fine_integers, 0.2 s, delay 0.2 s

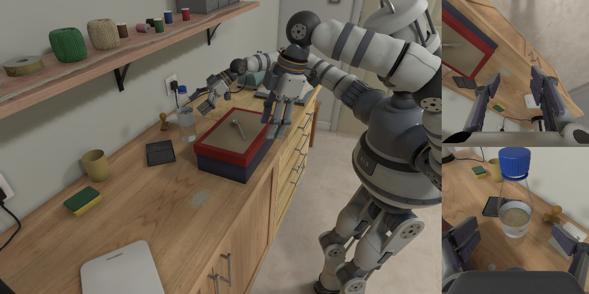R 608 -373 146, 82 22 -53, 25 -97 -1, 120. L 432 76 290, 23 -7 -97, -11 99 -10, 55. Camera 620 670 652, -8 -82 -57, -99 14 -5
60784,-37258,14618,-26191,-3263,-14532,11979,43197,7577,29042,-1740,29083,-1301,5498

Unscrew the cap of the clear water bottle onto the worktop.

64498,-36336,12171,-26221,-3322,-14540,8957,43233,7552,29027,-1710,29091,-1291,5497
